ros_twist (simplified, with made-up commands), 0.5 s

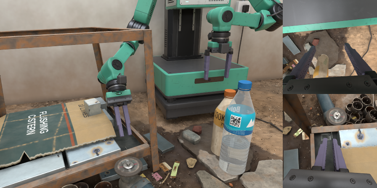R 434 -404 126, 63 7 -77, 10 -99 0, 14. L 270 -1 235, 0 0 -100, 0 100 0, 80. Camera 993 -455 471, -92 18 -36, 20 98 -3

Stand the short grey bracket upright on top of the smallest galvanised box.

right_twist: {linear: {x: 0.046, y: -0.001, z: -0.065}, angular: {x: -0.01, y: 0.02, z: 0.06}}
right_gripper: {position: 0.014}
left_twist: {linear: {x: 0.000, y: 0.000, z: 0.000}, angular: {x: 0.00, y: 0.00, z: 0.00}}
left_gripper: {position: 0.080}
